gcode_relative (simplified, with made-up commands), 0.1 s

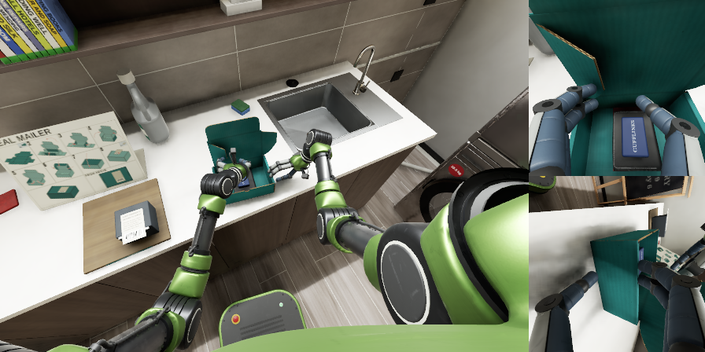R 583 -198 962, -3 87 -49, -2 49 87, 55, tips 0 -35 146, 12 36 147, -12 36 147. L 640 -33 1046, 83 4 -56, -6 -99 -15, 53, tips 0 36 145, 12 -36 147, -12 -34 147. Base. Camera 99 -19 1742, 53 -14 -83, -26 -97 0

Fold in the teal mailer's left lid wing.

T1 G91 G1 X0.0 Y0.0 Z0.0 A0.0 B0.0 C0.0 S39.5
T1 M100 (middle) 0.0 -1.2 0.0
T2 G91 G1 X4.4 Y-1.6 Z0.2 A0.0 B0.0 C0.0 S51.3
